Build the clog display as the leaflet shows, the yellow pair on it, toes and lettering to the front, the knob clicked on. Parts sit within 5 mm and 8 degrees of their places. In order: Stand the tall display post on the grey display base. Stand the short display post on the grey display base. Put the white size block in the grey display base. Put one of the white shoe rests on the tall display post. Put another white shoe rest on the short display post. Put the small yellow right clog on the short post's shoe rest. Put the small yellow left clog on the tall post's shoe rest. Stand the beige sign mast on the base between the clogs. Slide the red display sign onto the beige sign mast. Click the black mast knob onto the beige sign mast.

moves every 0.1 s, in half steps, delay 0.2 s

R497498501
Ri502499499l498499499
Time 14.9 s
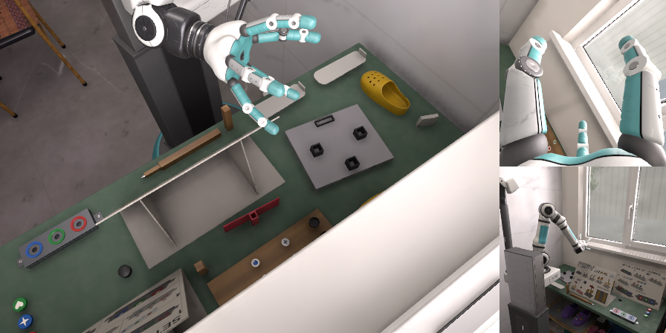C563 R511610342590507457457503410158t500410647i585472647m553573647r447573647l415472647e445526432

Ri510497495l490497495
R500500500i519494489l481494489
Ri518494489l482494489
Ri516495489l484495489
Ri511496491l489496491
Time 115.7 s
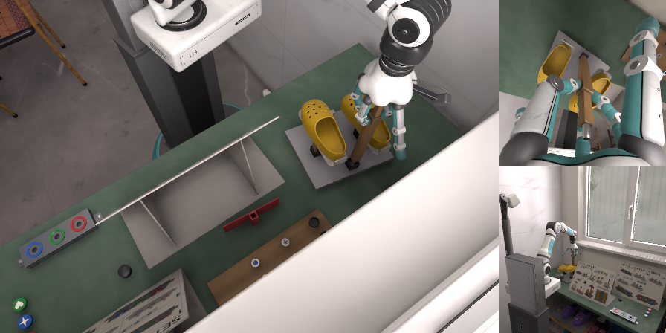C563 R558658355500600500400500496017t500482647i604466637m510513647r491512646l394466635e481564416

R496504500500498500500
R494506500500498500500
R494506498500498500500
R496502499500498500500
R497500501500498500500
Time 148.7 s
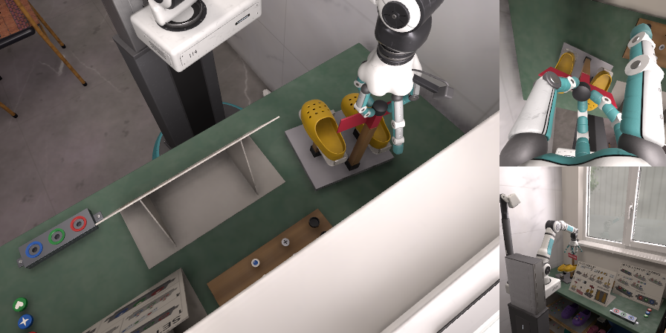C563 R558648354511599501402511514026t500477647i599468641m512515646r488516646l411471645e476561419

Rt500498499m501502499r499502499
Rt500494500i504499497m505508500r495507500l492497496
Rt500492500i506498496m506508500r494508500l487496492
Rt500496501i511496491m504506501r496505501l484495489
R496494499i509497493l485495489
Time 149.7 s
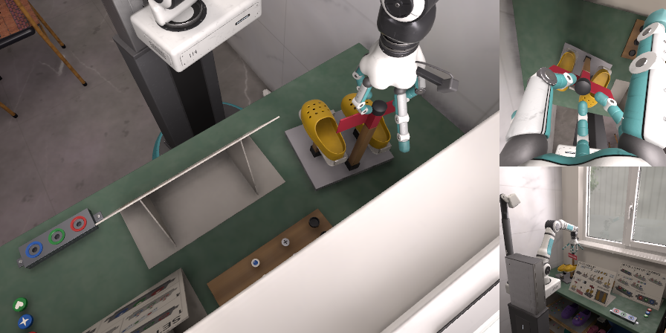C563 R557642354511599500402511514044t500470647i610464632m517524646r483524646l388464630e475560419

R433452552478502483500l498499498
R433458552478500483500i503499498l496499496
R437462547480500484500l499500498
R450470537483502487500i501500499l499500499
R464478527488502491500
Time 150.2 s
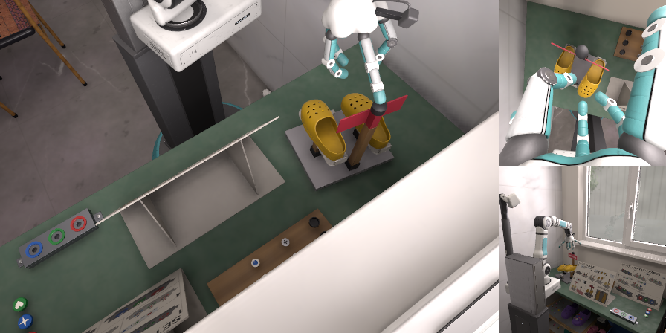C563 R543628367526595482405528511044t500470647i613463629m517524646r483524646l388464630e452549440

R482488514i501500499
hold
R499500497500500500500i503499497
hold
hold
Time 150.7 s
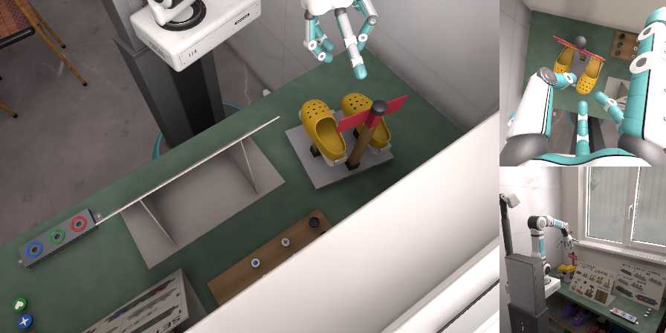C563 R537625371531592475406534509044t500470647i611464631m517524646r483524646l387464629e440549450

hold
hold
hold
hold
hold
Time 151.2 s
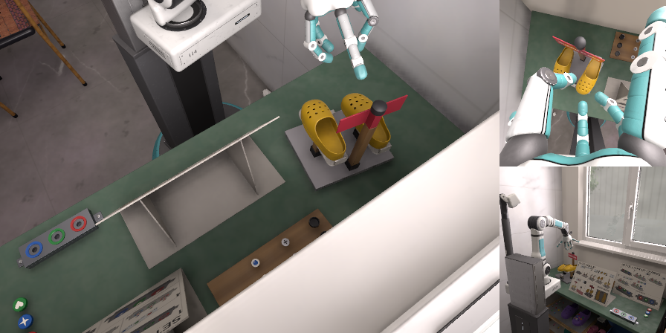C563 R537625371531592475406534509044t500470647i612464630m517524646r483524646l387464629e440549451

hold
hold
hold
hold
hold
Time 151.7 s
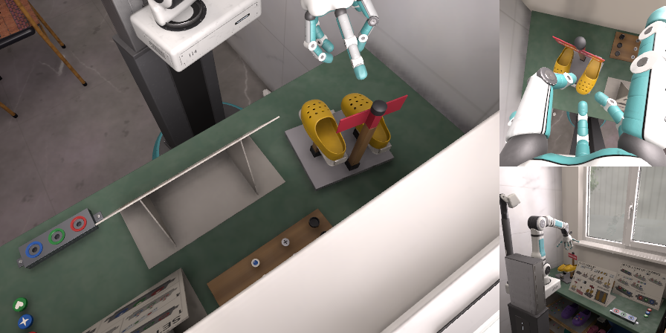C563 R537625371531592475406534509044t500470647i612464630m517524646r483524646l387464629e440549451

done
